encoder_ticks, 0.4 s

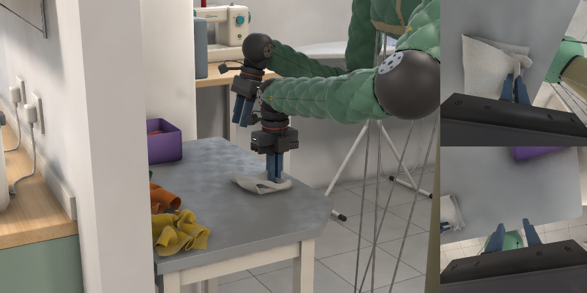R joints -9 21 -16 131 13 -99 17, 505 -203 102, 27 5 -96, 17 -99 0, 39. L joints 50 35 -96 115 47 -80 6, 492 38 16, 0 0 -100, -99 -17 0, 7. Torso joints 891. Base. Camera 1019 1442 560, -25 -92 -30, -96 27 -2
1942,2282,1863,3535,2200,925,2237,39,2622,2445,953,3359,2584,1143,2117,7,891,0,0,2048

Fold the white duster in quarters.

1942,2282,1863,3535,2200,925,2237,39,2625,2446,955,3360,2582,1143,2116,7,891,0,0,2048
